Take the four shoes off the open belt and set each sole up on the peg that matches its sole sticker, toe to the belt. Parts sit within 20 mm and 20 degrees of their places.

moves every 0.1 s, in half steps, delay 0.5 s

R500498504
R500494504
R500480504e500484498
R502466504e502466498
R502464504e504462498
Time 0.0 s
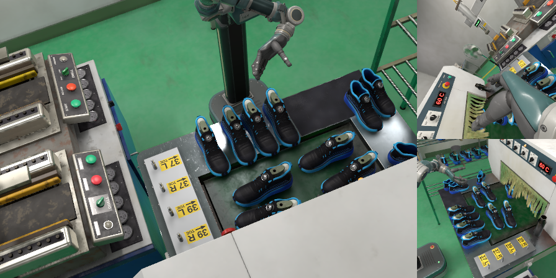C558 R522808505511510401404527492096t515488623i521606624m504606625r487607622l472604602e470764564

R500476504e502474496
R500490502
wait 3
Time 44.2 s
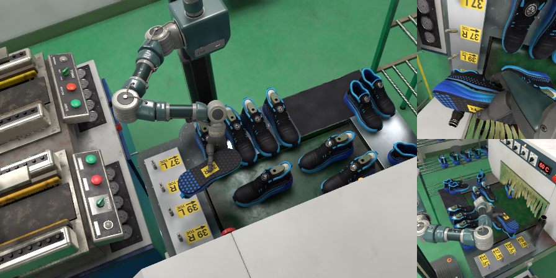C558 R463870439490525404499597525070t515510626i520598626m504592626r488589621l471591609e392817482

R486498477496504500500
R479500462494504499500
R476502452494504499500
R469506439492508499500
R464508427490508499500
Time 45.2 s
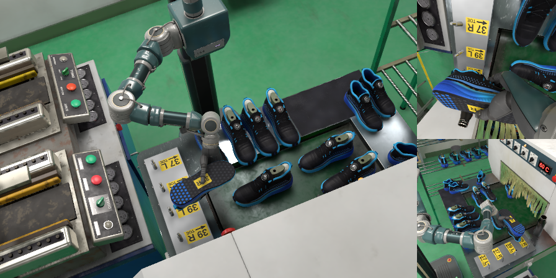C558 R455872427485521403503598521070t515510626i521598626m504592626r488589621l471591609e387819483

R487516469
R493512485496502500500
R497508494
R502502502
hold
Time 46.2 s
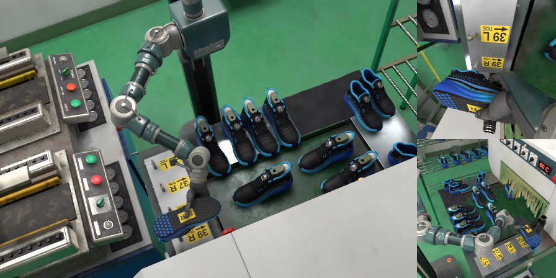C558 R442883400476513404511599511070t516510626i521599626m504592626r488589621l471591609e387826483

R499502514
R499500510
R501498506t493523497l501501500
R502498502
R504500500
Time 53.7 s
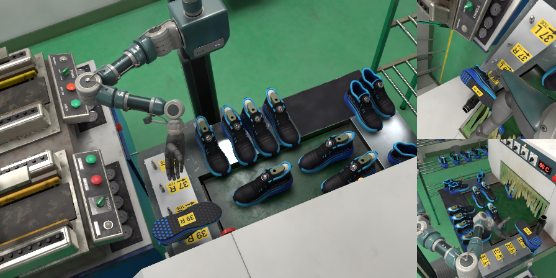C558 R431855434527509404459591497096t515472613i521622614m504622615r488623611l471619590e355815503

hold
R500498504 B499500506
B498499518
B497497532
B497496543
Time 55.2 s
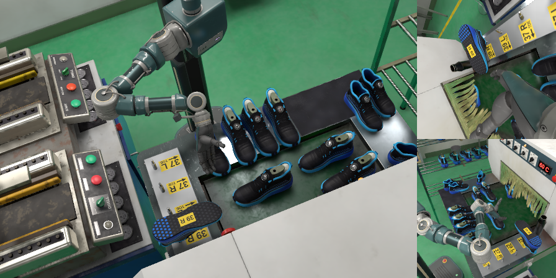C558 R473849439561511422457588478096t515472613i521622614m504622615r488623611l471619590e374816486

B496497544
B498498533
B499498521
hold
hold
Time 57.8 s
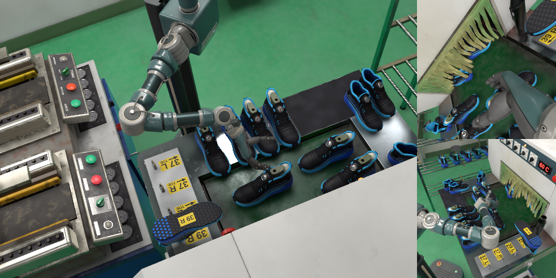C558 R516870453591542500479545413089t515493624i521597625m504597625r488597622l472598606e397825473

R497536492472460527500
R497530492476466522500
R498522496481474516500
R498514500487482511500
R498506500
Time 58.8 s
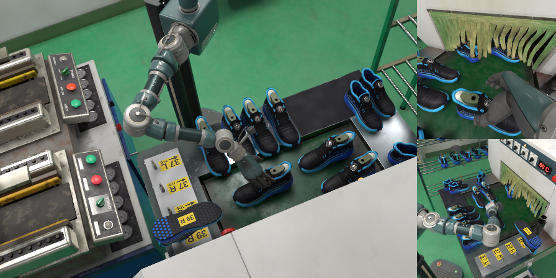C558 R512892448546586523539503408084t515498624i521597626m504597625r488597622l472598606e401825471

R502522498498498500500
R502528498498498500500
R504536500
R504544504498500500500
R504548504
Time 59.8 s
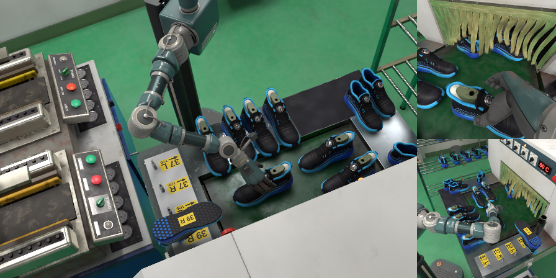C558 R513903447544587521541501409084t515497624i521597626m504597625r488597622l472598606e406825470

R500508504
hold
hold
hold
hold
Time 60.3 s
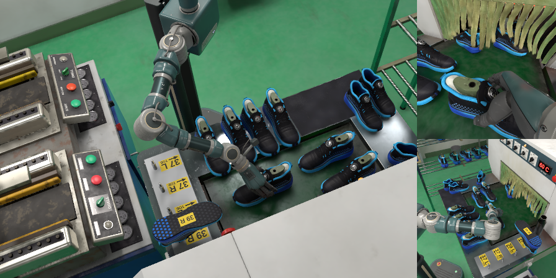C558 R515914447545587521541501409084t515497624i521597626m504597625r488597622l472598606e411828468

hold
R498500500
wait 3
Rt500506500i500496500m500495500r500495500l500496502
hold
Rt500506500i500496500m500495500r500495500
Rt500506500i500496500m500495500r500495500l500496502
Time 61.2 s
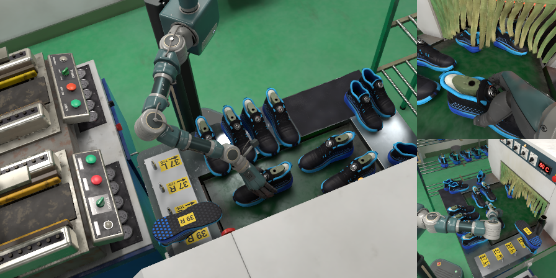C558 R514915447545587521541501409084t515497624i521597626m504597625r488597622l472598606e412829468

Rt500506500i500496500m500495500r500495500l500496502
Rt500505500i500496500m500495500r500495500l500496501
Rt500501500i500496500m500495500r500495500l500494501
Ri500496500m500495500r500495500l500497500
Ri500496500m500495500r500495500l500504499
Ri500496500m500495500r500495500l499506498
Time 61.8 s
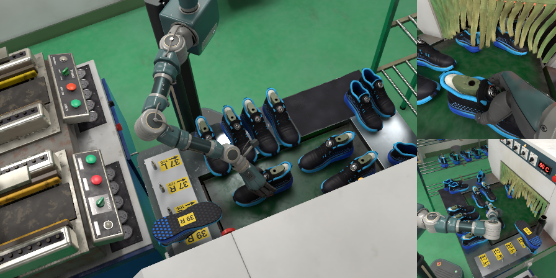C558 R514915447545587521541501409069t515506624i521590626m504589625r488590622l472592608e412829468

Ri500496500m500495500r500495500
Ri500495500m499500500r499500500
Ri500495500m500501500
R498498504t500501500i500495500r500501500
Rt500508500i500497499m500497499r500499500
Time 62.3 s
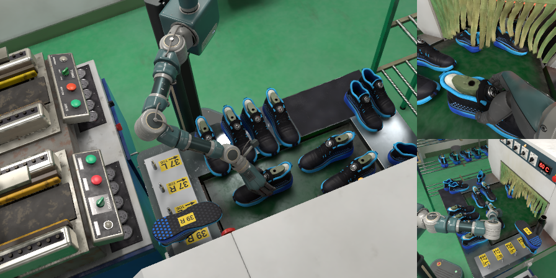C558 R514915447545587521541501409061t515507624i521584626m504581625r488582622l473586610e412829468

Rt501522498i500490498m500493498r500497500l499503499
Rt502534494i500483497m500490498r500496499l499502499
Rt503537492i499481496m500490498r500495499
R500494502t503536492i499479496m500488498r500494499
R500486502t502535492i499478496m500487498
R502470500502504500500r501494500
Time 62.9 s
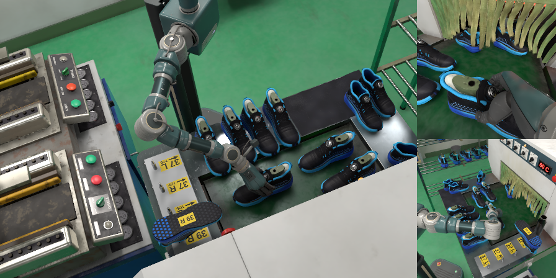C558 R514915447545587521541501409056t515508624i521579625m504580625r487582622l473587610e412829468

R504450500504508498500
R510426497508514495500
R511404493514520495500t508534492i500482496r500494499
R513400487519526492500
R517412486523532492500
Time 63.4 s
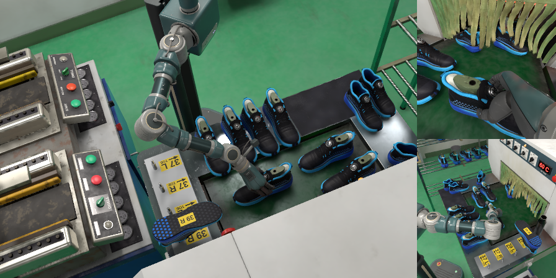C558 R514914447544587521541502409047t514514624i520576625m504577625r487579621l473585610e412829468

R515438487527538492500
R515458487529542489500
R511482489531544489500
R509504493531546489500
R506520495533546489500
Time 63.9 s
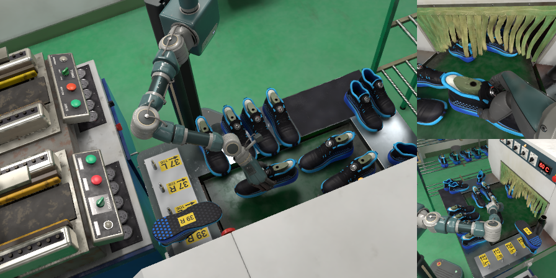C558 R518895444553582523523512404045t513516625i520575625m503576626r487578622l473585610e407825469

R504526496533546489500t507531491r500494499
R504526496533548489500
R504526498533548489500
R506528497533548487500
R506528497533546487500t507530492i500480495m501488496
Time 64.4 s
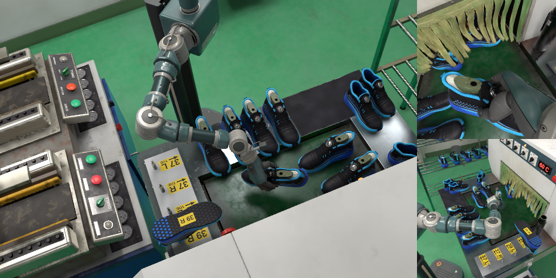C558 R522891440569570519486538409044t513516625i520575626m503576626r487579621l473585610e412824468

R506528497531544489500
R506530497529542489500
R506532497525536490500
R506532497521528492500
R504528498516518495500e522508500
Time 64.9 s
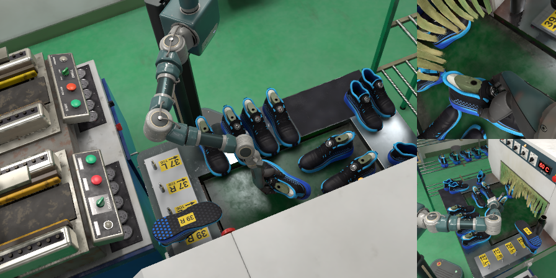C558 R525900438582557504457566438044t514518624i520576626m503577626r487579621l473586610e419827467

R502522500508510495500e518506500
R500512502504506496500
R496504504
R494498505
R496494504
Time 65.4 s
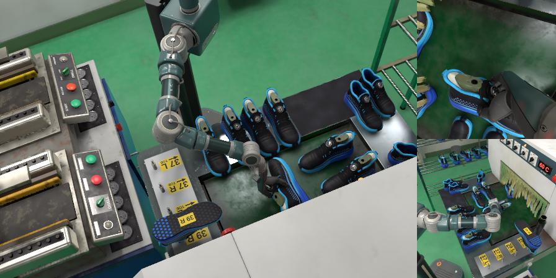C558 R528911436585552488447580471045t516518624i520577626m504578625r487579621l473586610e426831467

hold
hold
hold
Rt503528492i500477495r500494499
R499490506
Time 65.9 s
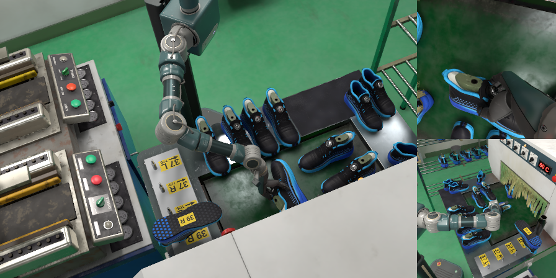C558 R528915435585551486447581475045t516518624i520578626m504578625r487579621l473586610e429832467

hold
R497490506
R497490506502500496500
hold
R498496504500500500500t503522495i500483497m501490498r500495500l500502500
R496498502t501507499i500494499m500496499r500498500l500501500
R494496501t500499500i500501500m500501500r500501500
R488494501t500499500i500501500m500501500r500501500
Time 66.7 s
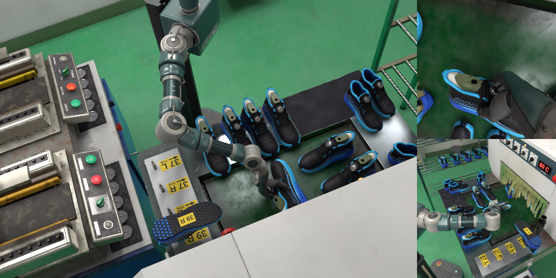C558 R528915435585551486447581475045t515518624i521578626m504578625r487580621l473586610e429832467

R486496499500500498500t500498500i500501500m500501500r500501500l500501500
R482500496t500498500m500501500r500501500l500502499
R479500494t500494500i500503500m500503500r500504500l500506498
R477500494502500500500t500489500i500508500m500509499r501510499l499511496
R473500492t500486499i501513499m501514498r501513499l499514494
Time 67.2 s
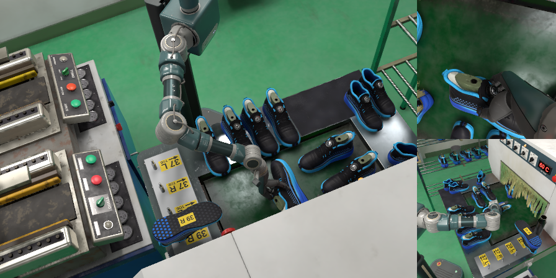C558 R528915435585551486447581475048t516517625i521580626m504580626r487581622l473588610e429832467

R467500489t500484500i501517499m501519498r501517499l499517491
R465502487498500500500t500484499i501515497m500517499r500514499l500517488
R463502485t500484497i502518493m500514497r500516496l499517486
R465500485t500483493i502519489m500513493r500514493l497516485
R469490489499500506500t500485492i501519486m500515489r500514491
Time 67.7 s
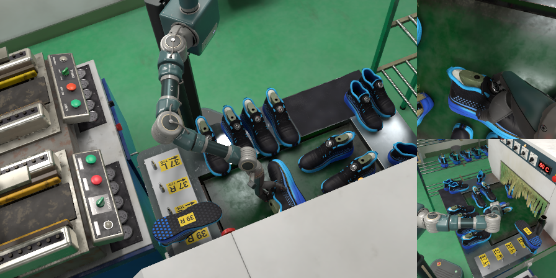C558 R524915433586550487449582476064t515510625i520589626m503588626r487589622l473593608e425832467

R471478492499502514500t501487492i500510491m501511490r500516488
R482456496498504522500t499493495i499496501m500506495r500511492l499503496
R492440501497504530500i499491505m500500501r500503498
R505430508495506539500t499499499m500497503r500497503e543474492
R515432515494508549500r500495504l500501499
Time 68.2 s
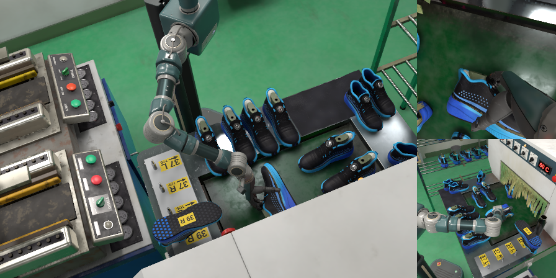C558 R515916429586549486449583476096t515484621i522621617m503615621r488613618l472618592e418831467

R526446522493508555500l500500501
R531468527493510559500r500499501l501498502
R537496533491510561500l501497503
R541518537491510559500l501497503
R537530537493510553500l501497503
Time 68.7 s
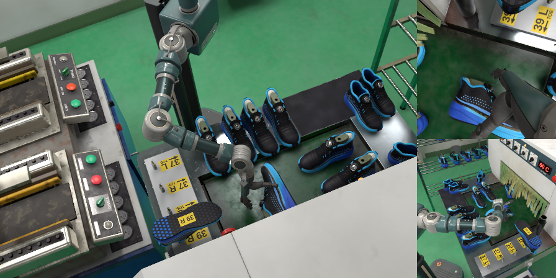C558 R510904427572567482431568476096t515471613i521623613m504624614r488626609l470624585e420827467

R531530531494508545500l501497503
R522526524495506535500l500499502
R516518519496504524500
R507508511497502512500
hold
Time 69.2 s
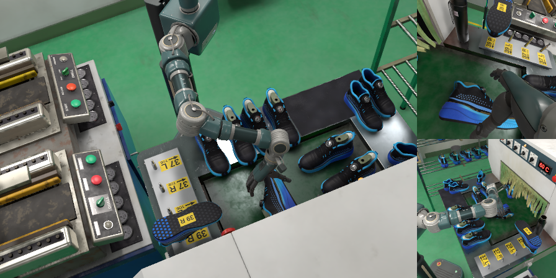C558 R518899434526593473404521481096t515472614i521622613m504623615r488623611l471621588e453824470

R498498504500500500500
hold
R500500504t500502501i500498501m500497502r500497502l501497503
R500504502i500499500m500499500r500496503
R498510502t500512506i500495503m500496501r500497502
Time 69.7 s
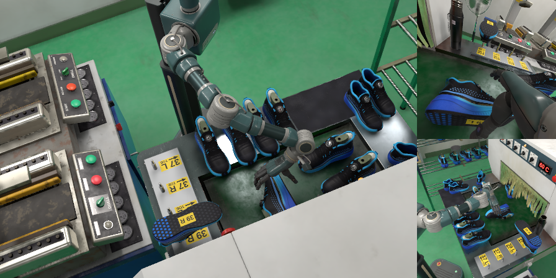C558 R523906440497595470401492485096t515472614i521622613m504623615r488623611l471619591e476831480

R498518502t500502501i500498502m500498501
R498524502500498502500t500507503i500498501m500497501
R500530500t500496498i500501500m500500501
R500534500t500502501i500498501
R498538502502500502500t501512504i500493503m500497501
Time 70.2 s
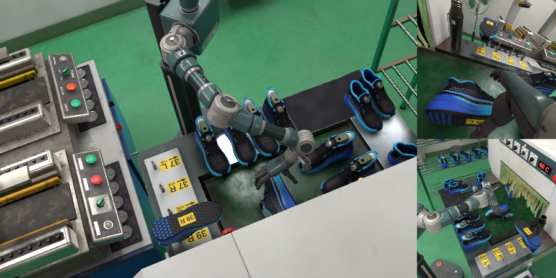C558 R523906440497595470401492486096t515473614i521621614m504621616r488621613l472616593e476831481

R498538502t500499500i500501500m500501500
R500532502500498500500t500493497i500503499m500501500
R500526502500498500500
R498518502
R498512502
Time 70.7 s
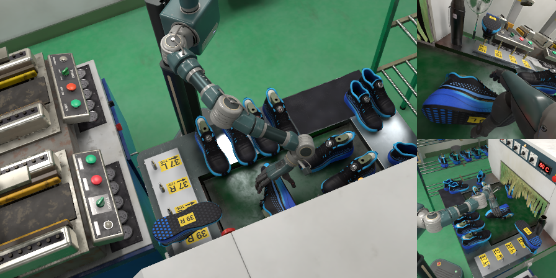C558 R523914439496595470402491485096t515478617i521618616m504619617r488619614l472616594e479836483

R498504502500500500500
hold
hold
R498498502
hold
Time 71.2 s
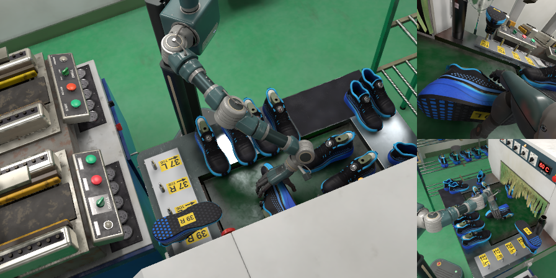C558 R523923439495596472402490484096t515476616i521618616m504619617r488619614l472616594e482843487

Rt500504503i500496503m500495503r500495503l500495504
Rt500505503
Ri500495503m500496503r500496503l500495504
Ri500495503m500496503r500496503l500495504
Rt500501501i500495503m500496503r500496503l500495503
Rt500501501i500496503m500495503r500495503l500495503
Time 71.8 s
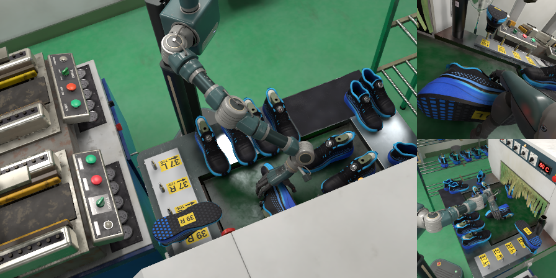C558 R523924439495596472402490484096t515475616i521619616m504619617r488619614l472616594e482844488

Rt500502501i500495503m500495503r500495503l500499501
Rt500505503i500499500m500495502r500495502l500501499
Rt500505503m500494501r500494501
Rt500500499m500495500r500495500
Rt500499499m500495500r500495500
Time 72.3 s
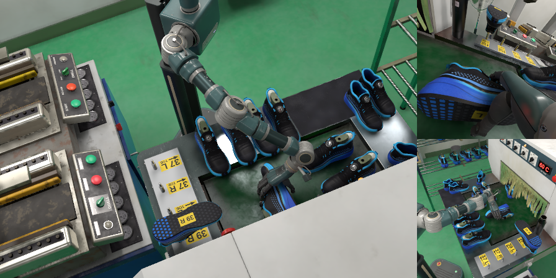C558 R523924439495596472402490484096t515481619i521611621m504612623r488612619l472607600e482844488

Ri500501500m500495500r500495500
Rm500495500r500495500
Rm500495500r499495500
Rt500502501i500498501m499500500r499500500l499500500
Rt500515504i500492503m500497500r500502500l499498501
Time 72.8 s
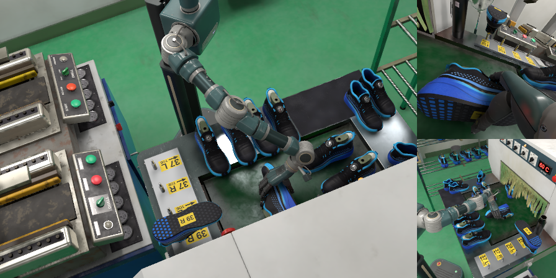C558 R523924439495596472402490484096t515484621i521609622m504603625r488603622l473605602e482844488

Rt500529505i500485504m500493500l499498502
Rt500527504i500487503m500492500l499497502
Rt500523503i500487503m500487500
Rt501532503i500478504m500482499r500494500l500499500
Rt501533503r500490500l500498501
